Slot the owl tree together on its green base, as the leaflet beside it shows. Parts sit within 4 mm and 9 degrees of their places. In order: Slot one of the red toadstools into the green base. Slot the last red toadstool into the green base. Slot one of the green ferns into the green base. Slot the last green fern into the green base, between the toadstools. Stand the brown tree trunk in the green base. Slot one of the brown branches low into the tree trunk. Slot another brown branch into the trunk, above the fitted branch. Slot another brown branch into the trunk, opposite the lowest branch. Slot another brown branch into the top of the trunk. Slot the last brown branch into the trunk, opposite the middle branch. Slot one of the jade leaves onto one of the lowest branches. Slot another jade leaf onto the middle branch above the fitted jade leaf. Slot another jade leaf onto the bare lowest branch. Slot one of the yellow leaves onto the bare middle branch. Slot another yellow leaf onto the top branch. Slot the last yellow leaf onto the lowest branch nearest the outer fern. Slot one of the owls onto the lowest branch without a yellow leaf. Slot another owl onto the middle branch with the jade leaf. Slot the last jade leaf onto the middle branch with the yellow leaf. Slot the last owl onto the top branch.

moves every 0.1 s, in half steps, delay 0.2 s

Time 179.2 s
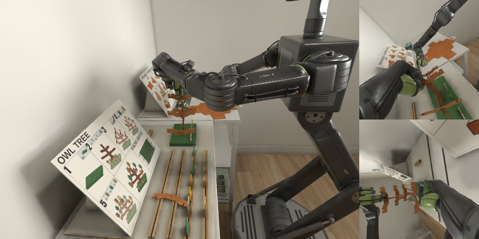C526 R501608527526475407433565464000t533578595i529610621m505540564r490538559l478538555e572578557 L493579482512598514493515401000t515460624i523448625m506448626r490457555l478458551e526548393

L499548490494500503500
L500550489
hold
L499548490
hold
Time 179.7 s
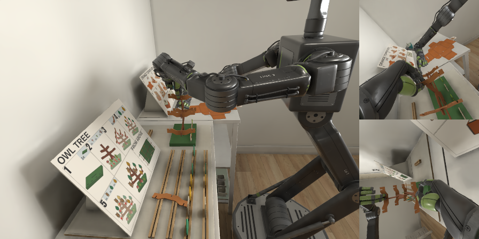C526 R502608527526475407433565464000t533578595i529610621m505540564r490538559l478538555e572578557 L493579482511598515493516402000t515460624i523448624m506447626r490457555l478458551e526549392

L499546490
L500544489
hold
hold
hold
hold
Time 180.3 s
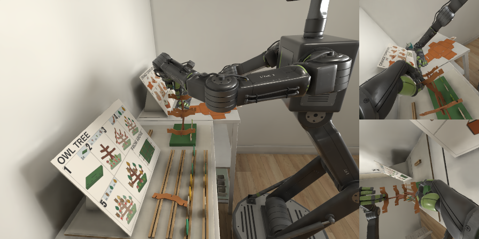C526 R502608527526475407433565464000t533578595i529610621m505540564r490538559l478538555e572578557 L493579482511598515493516402000t515460624i523448625m506447626r490457555l478458551e526549392

hold
L499546490493500501500
L499548490491498502500
L500552489493496504500
L500556489
L500560489
L499562487
L498564489
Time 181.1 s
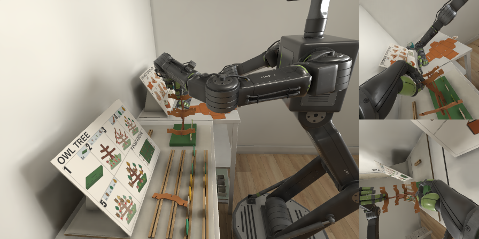C526 R502608527526475407433565464000t533578595i529610621m505540564r490538559l478538555e572578557 L493579482510598516495516401000t515460624i523448624m506447626r490457555l478458551e527549391

L498564489
hold
L496502498500500500500
hold
hold
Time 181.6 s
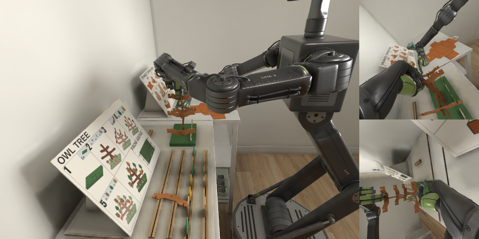C526 R502608527526475407433565464000t533578595i529610621m505540564r490538559l478538555e572578557 L493579481510598516495516401000t515460624i523447625m506448626r490457555l478458551e527549391

hold
hold
hold
hold
hold
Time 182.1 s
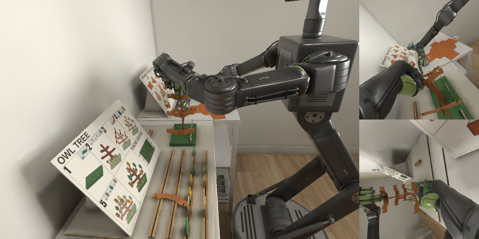C526 R501608527526475407433565464000t533578595i529610621m505540564r490538559l478538555e573578557 L492579482510598517495517402000t515460624i523447625m506448626r490457555l478458551e527549391

L501504499499502499500
L501504499499506496500
L501506499499506496500
L503508497500504497500
L504512496500502500500
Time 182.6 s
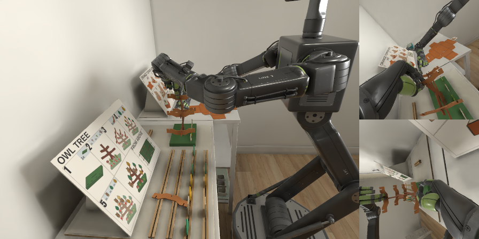C526 R501608527526475407433565464000t533578595i529610621m505540564r490538559l478538555e573578557 L492579482513598516493517402000t515460624i523447625m506447626r490457555l478458551e526549393

L507516496
L507518496500500503500
L504520496
L503522494
hold
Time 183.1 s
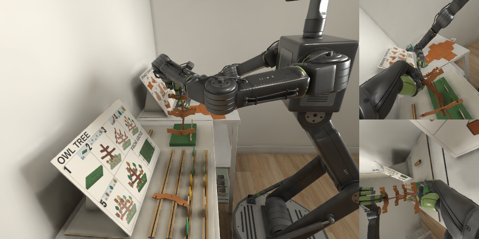C526 R501608527526475407433565464000t533578595i529610621m505540564r490538559l478538555e572578557 L493579482512598518492519402000t515460624i523447625m506448626r490457555l478458551e527550392

hold
hold
L503520497
L503518497
L502518496497502503500
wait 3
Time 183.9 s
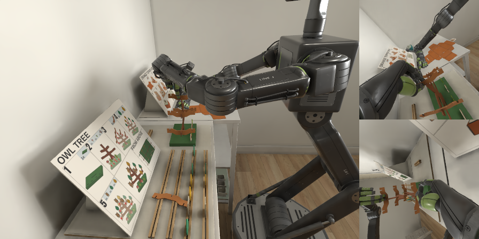C526 R501608527526475407433565464000t533578595i529610621m505540564r490538559l478538555e572578557 L493579482511598518491519402000t515460624i523447625m506448626r490457555l478458551e527550392

hold
hold
L502516496
L503512497
L503510497
L503508497
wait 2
L502504496
L502502496
L502500496
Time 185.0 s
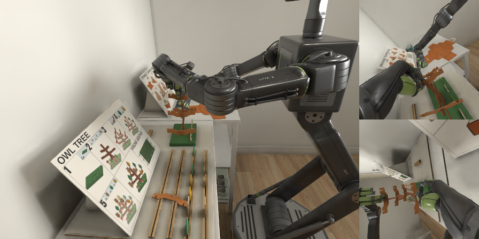C526 R501608527526475407433565464000t533578595i529610621m505540564r490538559l478538555e572578557 L493579482511598517491518402000t515460624i523447625m506448626r490457555l478458551e527550392

L503496497
hold
hold
Lt501490496i499504498m500505497
L501496499500502500500t500499500i500501500m500501500
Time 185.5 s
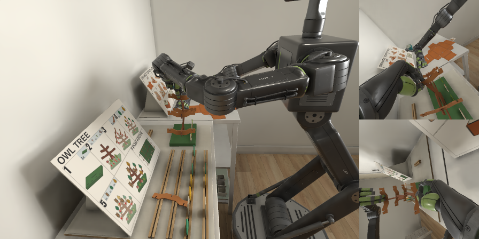C526 R501609527526475407433565464000t533578595i529610621m505540564r490538559l478538555e573578557 L493579482511598517491518402000t515460624i523447625m506448626r490457555l478458551e527550391

L501496499500500500500t500502500i500498500m500498500
Lt500504500i500496500m500496500
Lt500506500i500493500m500491500r500501502l500501501
L502496496t500507500m500492499r500502506l501503503
L500496497497498503500t500504500m500495499r500501504l500501504
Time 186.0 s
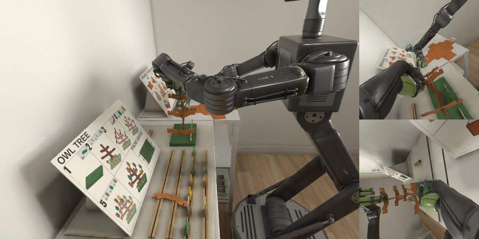C526 R501609527526475407433565464000t533578595i529610621m505540564r490538559l478538555e573578557 L493579482511598516491517402006t515464624i523443625m506443626r490457556l478458551e527550392

L499496499493498504500m500499500r500502504l500501503
L499498501490498504500r500501505l501501506
L496498501491498505500e497480514
L497498500491498505500r500500504
hold
